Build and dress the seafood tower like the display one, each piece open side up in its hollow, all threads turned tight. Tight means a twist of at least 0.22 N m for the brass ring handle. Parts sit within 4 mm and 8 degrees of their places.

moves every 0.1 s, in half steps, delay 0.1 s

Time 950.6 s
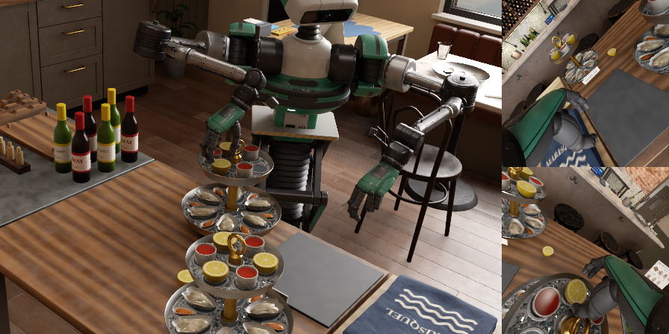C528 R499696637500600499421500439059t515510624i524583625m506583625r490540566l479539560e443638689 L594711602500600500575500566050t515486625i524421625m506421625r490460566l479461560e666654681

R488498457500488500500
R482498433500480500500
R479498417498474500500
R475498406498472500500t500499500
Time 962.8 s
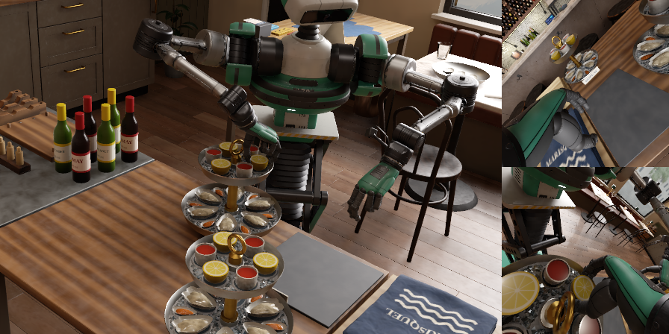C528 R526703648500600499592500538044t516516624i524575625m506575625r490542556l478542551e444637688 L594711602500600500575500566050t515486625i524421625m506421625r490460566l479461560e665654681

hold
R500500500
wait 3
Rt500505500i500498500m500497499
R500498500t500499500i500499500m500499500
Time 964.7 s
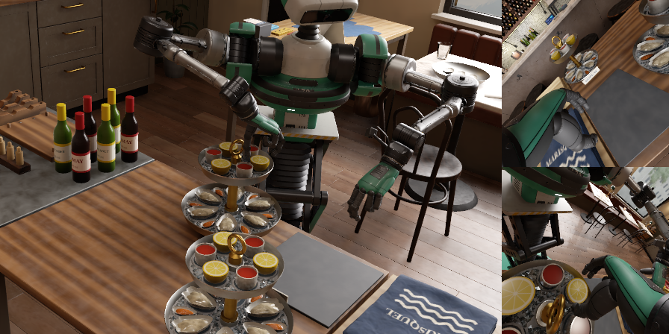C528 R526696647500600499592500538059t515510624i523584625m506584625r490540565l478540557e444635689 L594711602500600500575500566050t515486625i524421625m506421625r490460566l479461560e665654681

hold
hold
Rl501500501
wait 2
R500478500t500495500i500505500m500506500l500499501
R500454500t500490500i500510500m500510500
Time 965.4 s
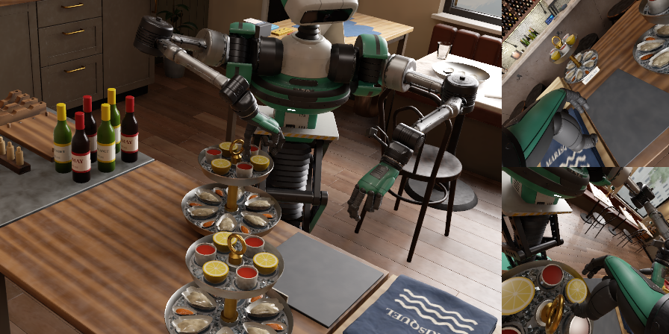C528 R526694647500600499592500538061t515509624i523585625m506585625r490540566l479539559e444635690 L594711602500600500575500566050t515486625i524421625m506421625r490460566l479461560e665654681

R500428500
R500412500e506470509
R500402498
R500398498
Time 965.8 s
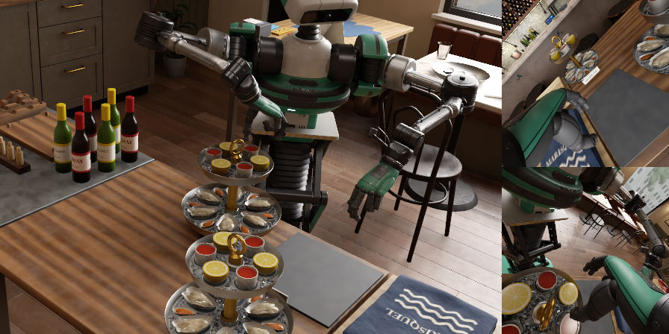C528 R526677647500600499592500538078t515500624i523593625m506593625r490540566l478539560e444629692 L594711602500600500575500566050t515486625i524421625m506421625r490460566l479461560e665654681

R500398498
R500398498
R500396498
R500396500502500502500e524460501
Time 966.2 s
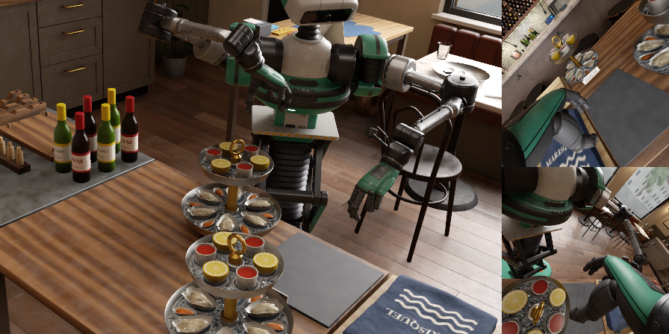C528 R526654647501600499592500538079t515500624i523593625m506593625r490540566l478539560e448623692 L594711602500600500575500566050t515486625i524421625m506421625r490460566l479461560e665654681

R502398500e529458499
R502398498e531460498
R500402498e531464496
R500410498e531468496
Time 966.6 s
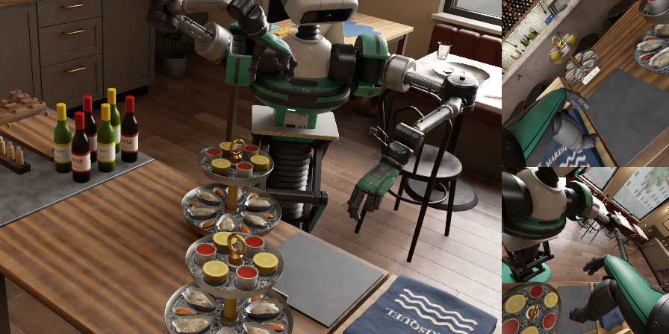C528 R526635647500600500592500538079t515500624i523593625m506593625r490540566l478539560e454615692 L594711602500600500575500566050t515486625i524421625m506421625r490460566l479461560e665654681

R500430500e527474495
R500448500e521482496
R500472500e513490498
R500492500
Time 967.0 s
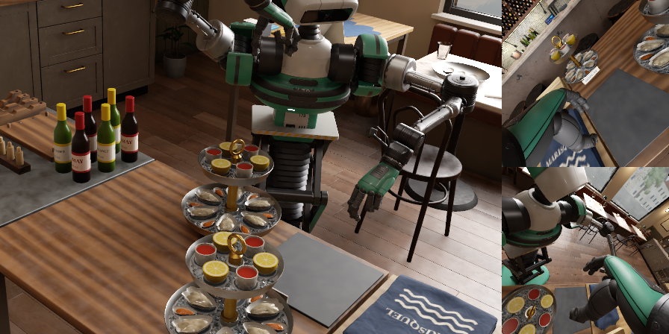C528 R526621647500600500592500539079t515500624i523593625m506593625r490540566l478539560e458610691 L594711602500600500575500566050t515486625i524421625m506421625r490460566l479461560e665654681

hold
hold
hold
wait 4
R500482500
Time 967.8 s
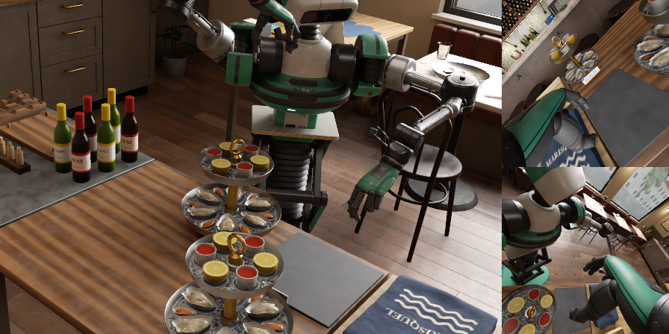C528 R526621647500600500592500539079t515500624i523593625m506593625r490540566l478539560e459610691 L594711602500600500575500566050t515486625i524421625m506421625r490460566l479461560e665654681

R500464500
R502458500
R502464500
R500478500
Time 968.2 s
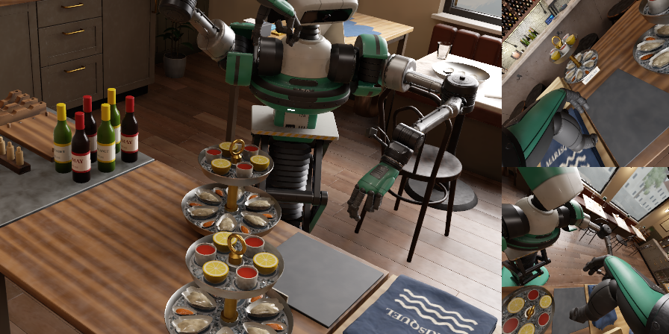C528 R526614647500600500592500539079t515500624i523593625m506593625r490540566l478539560e462608690 L594711602500600500575500566050t515486625i524421625m506421625r490460566l479461560e665654681

hold
hold
hold
hold
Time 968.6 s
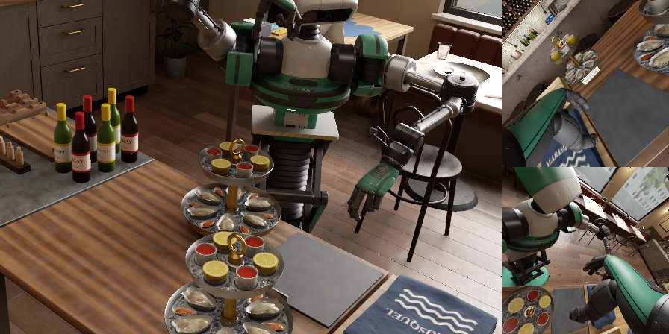C528 R526613647500600500592500539079t515500624i523593625m506593625r490540566l478539560e463607690 L594711602500600500575500566050t515486625i524421625m506421625r490460566l479461560e665654681

hold
hold
hold
hold
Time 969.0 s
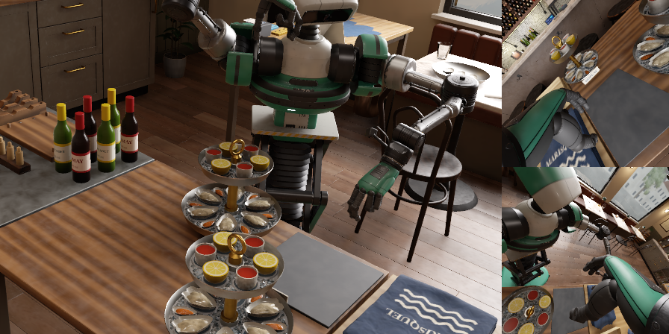C528 R526613647500600500592500539079t515500624i523593625m506593625r490540566l478539560e463607690 L594711602500600500575500566050t515486625i524421625m506421625r490460566l479461560e665654681

hold
hold
hold
hold
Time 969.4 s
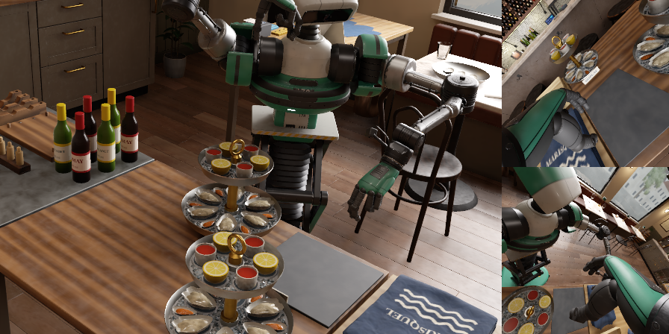C528 R526613647500600500592500539079t515500624i523593625m506593625r490540566l478539560e463607690 L594711602500600500575500566050t515486625i524421625m506421625r490460566l479461560e665654681

done
